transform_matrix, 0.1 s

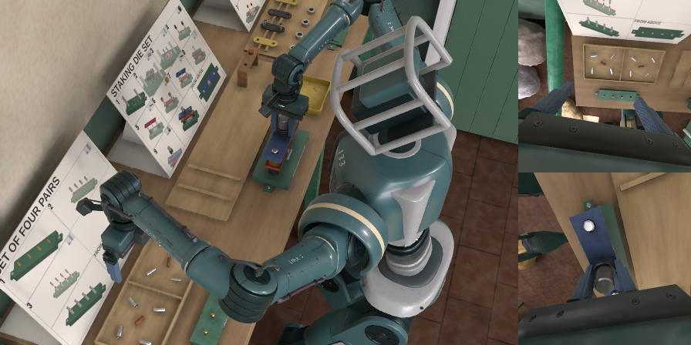R 356 -156 123, 0 0 -100, 100 5 0, 35. L 411 436 282, 0 0 -100, 0 -100 0, 110. Base. Camera -191 1102 1608, 28 -57 -77, -89 -46 2
right matrix: -0.055 0.998 0.001 0.356 0.998 0.055 0.002 -0.156 0.002 0.001 -1.000 0.123; gripper: 0.035
left matrix: 1.000 0.001 0.000 0.411 0.001 -1.000 0.000 0.436 0.000 0.000 -1.000 0.282; gripper: 0.110
base: 0.000 0.000 0.000

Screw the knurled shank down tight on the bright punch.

right matrix: -0.253 0.967 0.005 0.356 0.967 0.253 -0.006 -0.156 -0.007 0.003 -1.000 0.123; gripper: 0.050
